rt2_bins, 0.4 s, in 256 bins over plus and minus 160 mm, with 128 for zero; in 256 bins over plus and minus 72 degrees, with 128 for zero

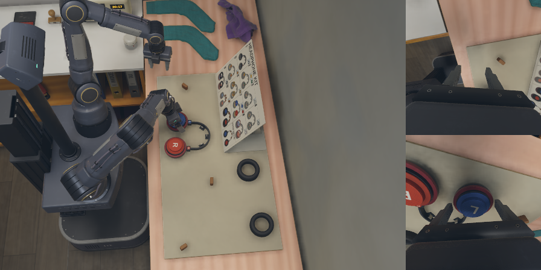R 420 118 44, 27 8 -96, -32 95 -1, 100. L 360 332 142, 0 0 -100, 97 -26 0, 58. Base. Camera 441 -787 1706, 4 44 -90, 100 -8 1

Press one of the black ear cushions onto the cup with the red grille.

0 129 128 134 128 128 128 10 128 128 128 128 128 128 122 128 128 128
